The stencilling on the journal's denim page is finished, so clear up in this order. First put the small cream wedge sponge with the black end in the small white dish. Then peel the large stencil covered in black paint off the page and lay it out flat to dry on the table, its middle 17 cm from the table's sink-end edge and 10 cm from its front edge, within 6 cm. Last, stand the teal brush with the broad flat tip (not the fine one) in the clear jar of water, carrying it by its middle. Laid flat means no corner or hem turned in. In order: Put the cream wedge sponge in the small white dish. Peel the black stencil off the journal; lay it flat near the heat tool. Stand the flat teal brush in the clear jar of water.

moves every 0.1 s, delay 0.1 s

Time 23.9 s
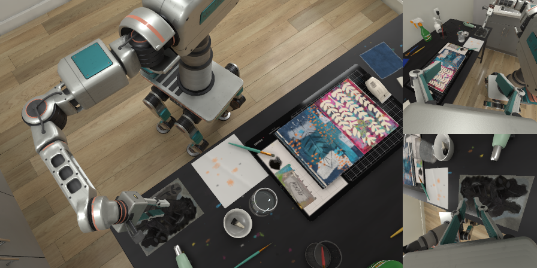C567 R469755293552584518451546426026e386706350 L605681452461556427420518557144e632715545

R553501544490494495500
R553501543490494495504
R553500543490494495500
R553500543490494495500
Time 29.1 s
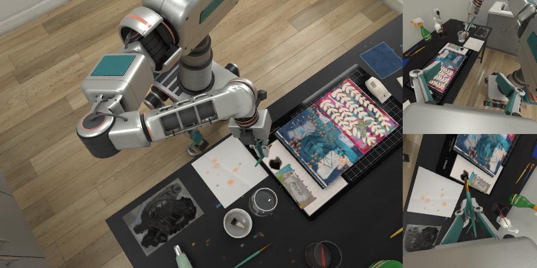C567 R546724327536591479590460485008e440675323 L605681452461556427420518557144e632715546

R510493448473463513500
R510497446473464513500
R510499446473465513500
R508501454477470511500
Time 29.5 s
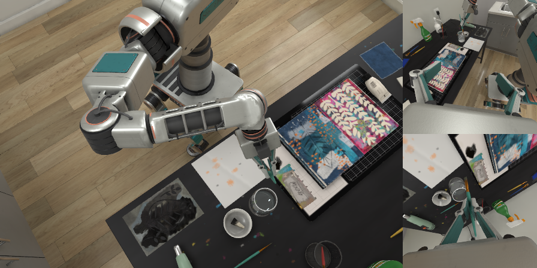C567 R549721310534587466591478535008e443672324 L605681452461556427420518557144e632715546

R506501465482476508500
R504501479489485505500
hold
hold
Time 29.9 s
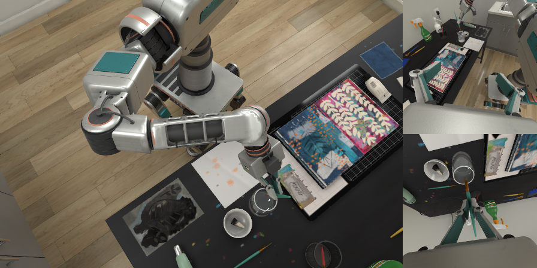C567 R551721297537583457577498564008e443672324 L605681452461556427420518557144e632715546

hold
hold
R499509502
R497519503
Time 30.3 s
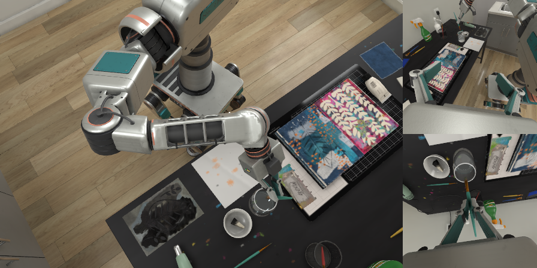C567 R552721296537582457576500565008e443672324 L605681452461556427420518557144e632715546

R496535505e495511497
R495545506500501499500
R495549506
R496548505
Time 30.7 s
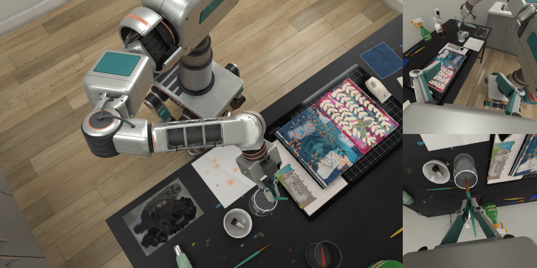C567 R551730297537582456576500565008e442675323 L605681452461556427420518557144e632715546

R498541503500500500500
R499535501
R499527500
R499519500500500500510
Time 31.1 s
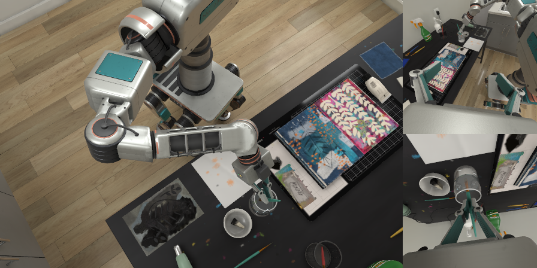C567 R550745299537582456577500564008e442681321 L605681452461556427420518557144e632715545

R499511500500500500509
hold
hold
hold
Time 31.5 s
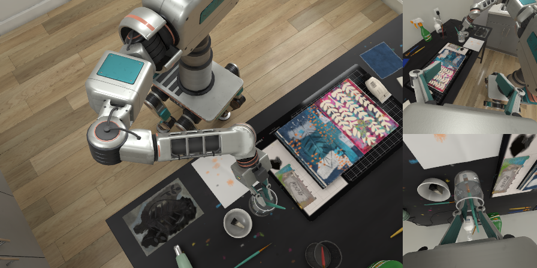C567 R549750298537582456577500564017e442683321 L605681452461556427420518557144e632715545

hold
R498493504
R494484508
R489471514
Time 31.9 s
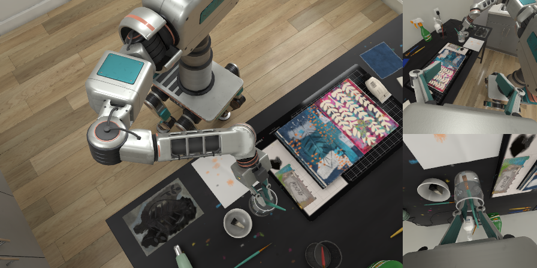C567 R549750299537582456577500564017e442683321 L605681452461556427420518557144e632715545

R484461519500500500519
R480457523
R476458527500500500540
R473463531500500500540e477490509
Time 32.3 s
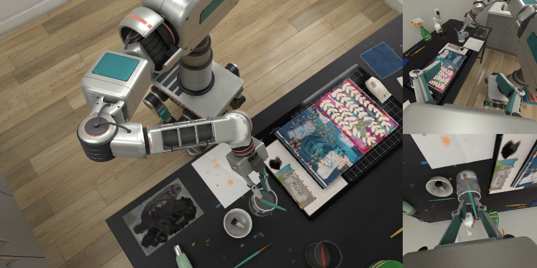C567 R545739304538582456576500565032e437680322 L605681452461556427420518557144e632715545

R472468532500500501540
R476476529500500501528
R481483522
R489491513
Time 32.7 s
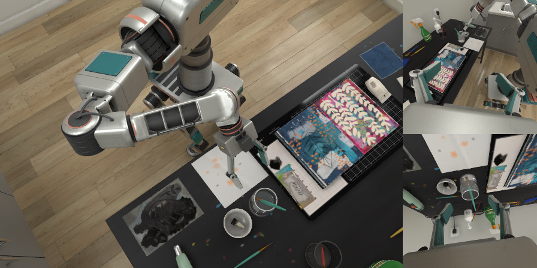C567 R536727315538581456576500565100e429678325 L605681452460556427420518557144e632715545

hold
hold
hold
hold
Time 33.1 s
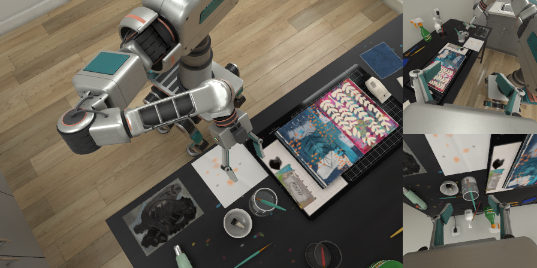C567 R533725318537582456576500565100e427677326 L605681452461556427420518557144e632715545

hold
hold
hold
hold
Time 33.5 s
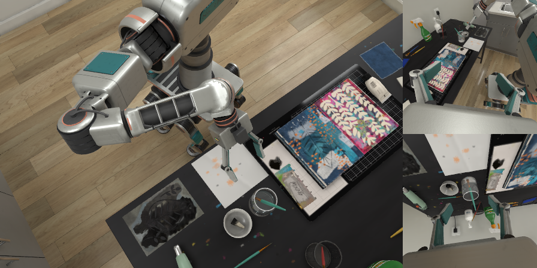C567 R533725318537582456576500565100e427677326 L605681452461556427420518557144e632715546

hold
hold
hold
hold
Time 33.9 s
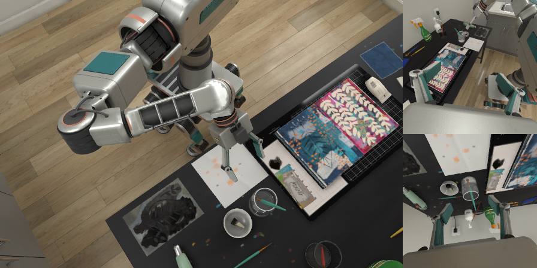C567 R533725318537582456576500565100e427677326 L605681452461556427420518557144e632715546

hold
hold
hold
hold
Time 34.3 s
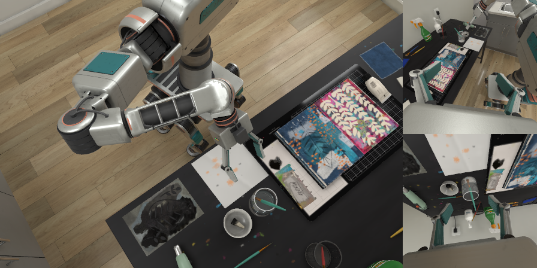C567 R533725318537582456576500565100e427677326 L605681452461556427420518557144e632715546

done
